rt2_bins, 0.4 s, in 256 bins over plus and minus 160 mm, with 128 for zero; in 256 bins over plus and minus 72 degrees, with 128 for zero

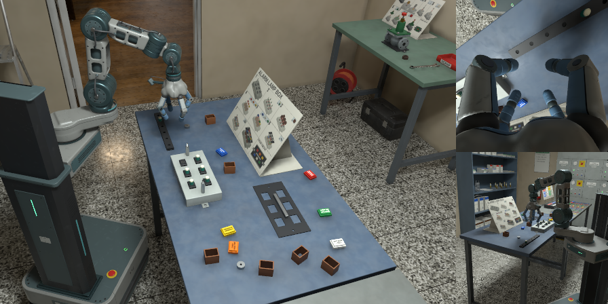R 249 -407 149, 0 -1 -100, 75 -67 1, 71, tips 0 -45 158, 45 0 157, 0 45 158, -45 0 157. Base. Camera -1126 -929 1045, 78 17 -60, 23 -97 3

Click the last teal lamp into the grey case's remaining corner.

0 180 176 115 128 128 139 141 128 128 128 128 128 128 128 128 128 128 128 128 128 128 128
